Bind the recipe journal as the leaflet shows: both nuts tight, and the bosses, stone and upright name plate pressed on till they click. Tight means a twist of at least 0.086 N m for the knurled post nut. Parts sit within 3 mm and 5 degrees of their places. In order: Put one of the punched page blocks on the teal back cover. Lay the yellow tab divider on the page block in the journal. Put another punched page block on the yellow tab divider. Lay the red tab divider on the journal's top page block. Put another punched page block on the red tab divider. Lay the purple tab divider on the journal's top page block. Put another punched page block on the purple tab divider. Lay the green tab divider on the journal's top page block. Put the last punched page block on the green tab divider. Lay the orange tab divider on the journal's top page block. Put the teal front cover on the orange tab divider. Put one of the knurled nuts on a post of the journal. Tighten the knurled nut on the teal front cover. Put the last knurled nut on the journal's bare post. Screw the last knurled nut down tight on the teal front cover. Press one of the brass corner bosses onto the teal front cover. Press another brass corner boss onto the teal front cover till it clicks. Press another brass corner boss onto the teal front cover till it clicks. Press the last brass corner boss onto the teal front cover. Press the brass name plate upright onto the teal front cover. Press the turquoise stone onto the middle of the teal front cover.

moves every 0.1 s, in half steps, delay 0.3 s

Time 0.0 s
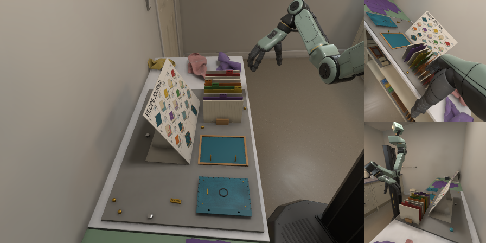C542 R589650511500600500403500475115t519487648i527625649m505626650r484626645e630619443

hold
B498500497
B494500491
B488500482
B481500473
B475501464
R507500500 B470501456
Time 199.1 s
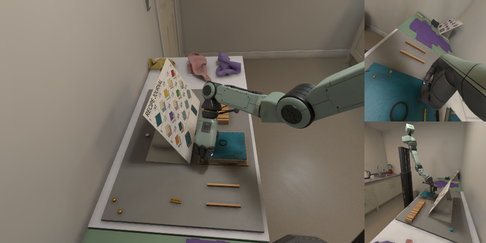C542 R512690410500600497460497408003t522539628i525570630m508552584r487548575e572607380

R503500502500580500500
R503500502500582500500m500501497r500501497
R504500501502580501500
R503500500502574501500
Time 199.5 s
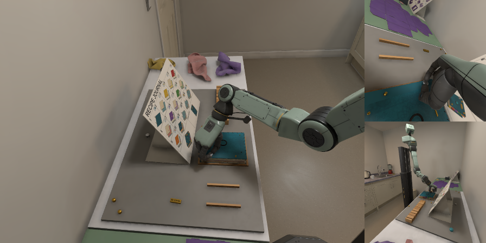C542 R512690410498600498419497441003t522539628i525570631m508552579r487549571e585618369

R503500500502566501500m500501499r500502499
R503500500502562501500
R503500500502558501500
R503500500502554501500
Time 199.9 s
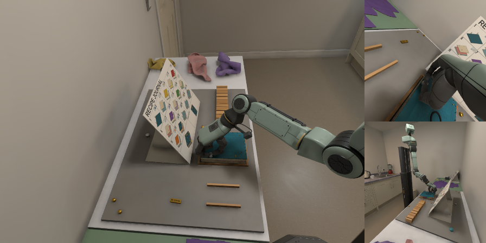C542 R512690410498600499400498496003t522539628i525570631m508553577r487550568e597626353

R501500498502550501500
R501500498500550500500
R501500498501550498500
R501500498503548500500
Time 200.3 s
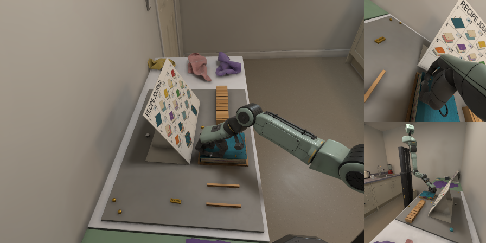C542 R513690411497600501408497538004t522539628i525570631m508554576r487552568e604629343

R501500498502548501500
R501500498500548500500
R501500498501548498500
R501500498501550498500
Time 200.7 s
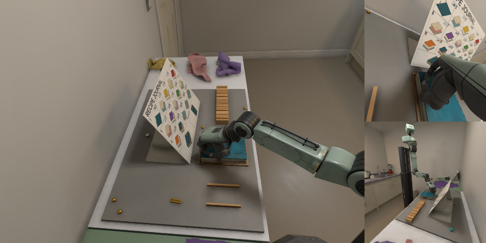C542 R513690411497600502428497570004t522539628i525570631m508554576r487552568e606630338

R500500497500550500500
R500500497498552499500
R500500497500558497500
R500500497501564498500
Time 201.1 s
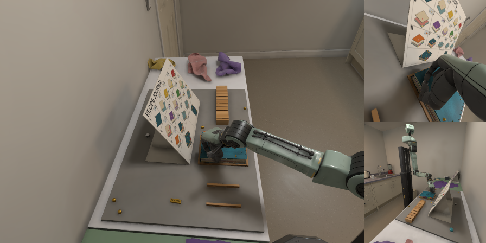C542 R514690410498600503460497591004t522539628i525570631m508554576r487552568e605630338

R500500497500568500500
R500500497498574499500
R498500496498580496500
R498500496498584496500
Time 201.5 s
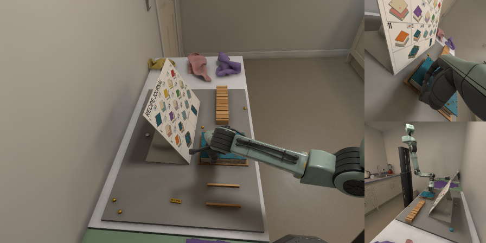C542 R514690410499600503505497600004t522539628i525570631m508554576r487552568e596628340

R497500498498584499500
R497500498498580499500
R498500499497576498500
R500500497497562498500
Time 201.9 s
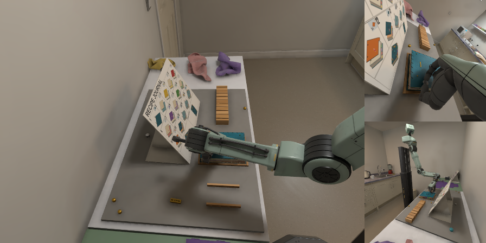C542 R514690409501600503561497579004t522539628i525570631m508554576r487552568e578622346

R498498499497532498500t503507498
hold
R501500498
R501500498499500502500
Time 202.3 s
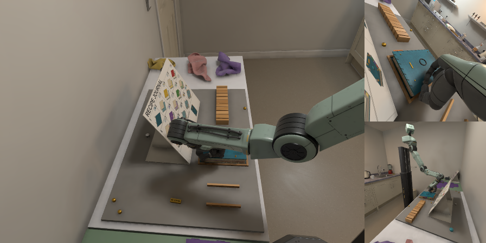C542 R513690409503600502592497539004t522539628i525570631m508554576r487552568e561611356

hold
R500500500
Rt501505498i500495497
Rt500501500i500499500
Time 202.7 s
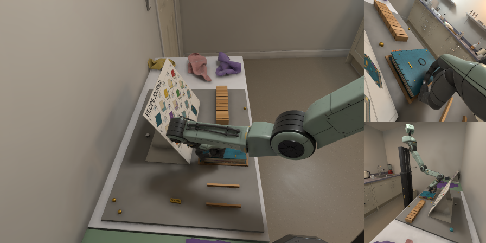C542 R514690409503600501592497538004t523539628i525570630m508554576r487552568e560610357

Rt500499500i500501500
hold
Rt500499500i500501500
Rt500499500
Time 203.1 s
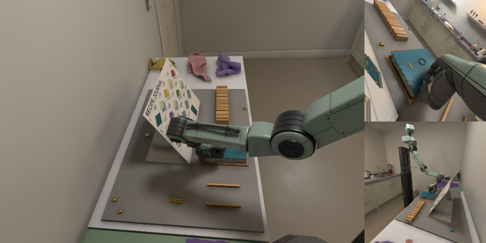C542 R514690409503600501592497538006t523538629i525571631m508554576r487552568e560610357

Rt500495500i500504500
Rt500494500i499508499m500499505r500498505
Rt500496500i499507499m500498509r500497508
Rt499500500i499503500m500498509r500497508
R500500500500488500500t499503500i499500500m500500507r500499506
R500500500500460500500m500500505r500499504
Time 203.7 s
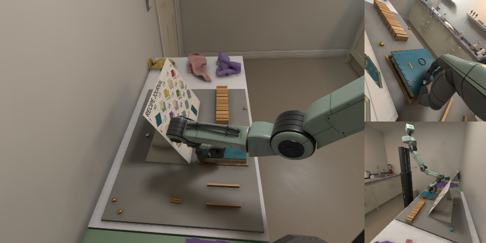C542 R514690409503600501592497538014t523532629i525577630m508553578r487551570e560610357

R502500501500438500500t500502500r500500503
R504500501502426501500
R503500502502418501500m500500501
R502500501502414501500
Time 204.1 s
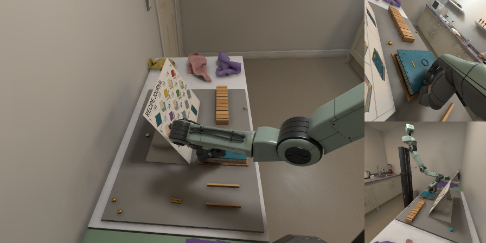C542 R513690409503600501583497556012t522534629i523578630m508552588r487548578e564613354

R500500503502416501500
R502502504502420501500
R500500503502426501500
R502500501502432501500
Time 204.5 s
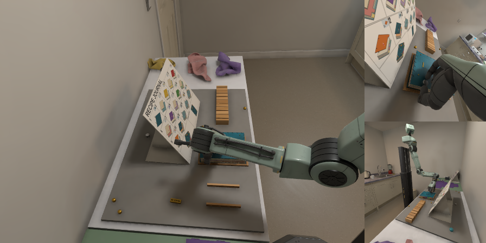C542 R514690409501600502534498594011t522535629i523578630m508552589r487549579e582624345

R499500502500438503500
R499500502500444503500
R500500503500448503500
R500500503500450503500
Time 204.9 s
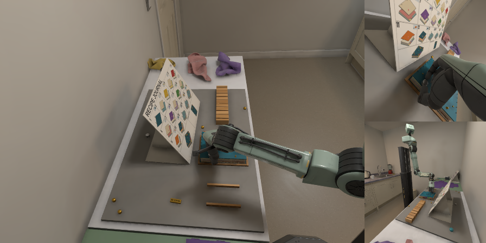C542 R514690410501600502480498598011t522535629i523578630m508552589r487549579e598629340

R499500502500450503500
R499500502500450503500
R500500503499452502500
R500500503500454500500
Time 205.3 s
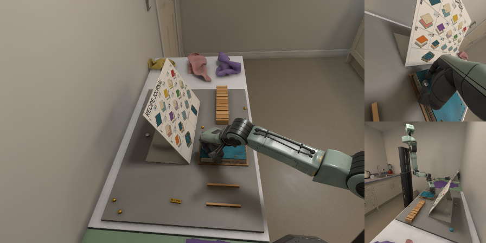C542 R513690410499600502443497582011t522535629i523578630m508552589r487549579e605630338

R499500502500452500500
R497500500499450502500
R499498502499452502500
R499500502500452500500
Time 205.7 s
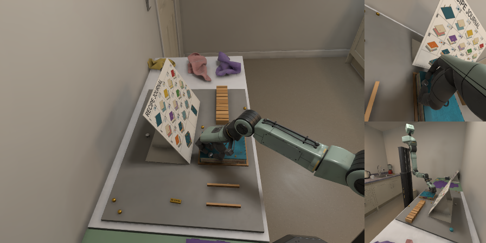C542 R513690410498600502417497556011t522535629i523578630m508552589r487549579e606630339

R497500500498446499500
R498500499498440499500
R499500502497436500500
R500500500497432500500
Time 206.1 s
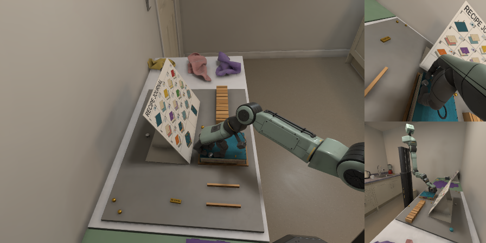C542 R513690410497600501402497520011t522535629i523578630m508552589r487549579e603629344

R498500499498426499500
R498500499498422499500
R498500499498420499500
R498500499500420497500
